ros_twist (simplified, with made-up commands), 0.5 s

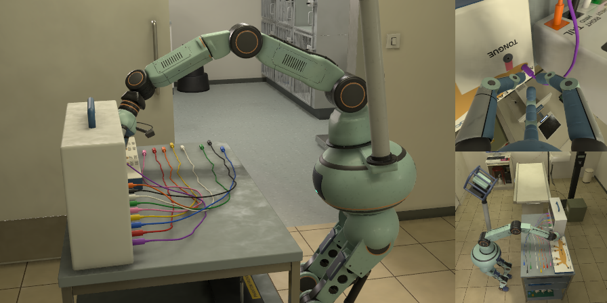R 711 246 94, 35 60 -72, 40 61 69, 21, tips 0 -19 147, 15 9 146, -16 9 146. Base. Camera 329 1868 621, 2 -95 -30, -100 -1 -1

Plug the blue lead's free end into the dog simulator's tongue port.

twist: {linear: {x: -0.147, y: -0.129, z: 0.066}, angular: {x: -0.62, y: 0.10, z: 0.26}}
gripper: {position: 0.024}
thumb: {thumb_x: 0.000, thumb_y: 0.000, thumb_z: 0.000}
index: {index_x: -0.005, index_y: -0.002, index_z: 0.001}
middle: {middle_x: 0.004, middle_y: -0.001, middle_z: 0.001}
cmd_vel: {linear: {x: 0.000, y: 0.000}, angular: {z: 0.000}}
